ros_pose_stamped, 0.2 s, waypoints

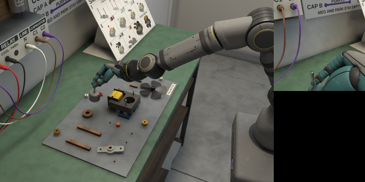R 655 37 1005, 64 44 -63, 56 -83 0, 0, tips 12 31 104, 14 45 105, 5 37 54. Base. Camera 339 749 1608, 18 -75 -63, -96 -26 3
pose: {position: {x: 0.6553, y: 0.0372, z: 1.0047}, orientation: {x: -0.863, y: -0.264, z: -0.411, w: 0.127}}
gripper: {position: 0.0000}
thumb: {thumb_x: 0.0122, thumb_y: 0.0313, thumb_z: 0.1041}
index: {index_x: 0.0140, index_y: 0.0447, index_z: 0.1052}
middle: {middle_x: 0.0050, middle_y: 0.0371, middle_z: 0.0543}
base: {forward: 0.0000, left: 0.0000, turn_left: 0.000}

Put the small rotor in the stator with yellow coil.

pose: {position: {x: 0.6092, y: 0.0096, z: 1.0234}, orientation: {x: -0.867, y: -0.253, z: -0.413, w: 0.122}}
thumb: {thumb_x: 0.0150, thumb_y: 0.0429, thumb_z: 0.1001}
index: {index_x: 0.0157, index_y: 0.0349, index_z: 0.1011}
middle: {middle_x: 0.0050, middle_y: 0.0381, middle_z: 0.0527}
base: {forward: 0.0002, left: 0.0001, turn_left: 0.000}
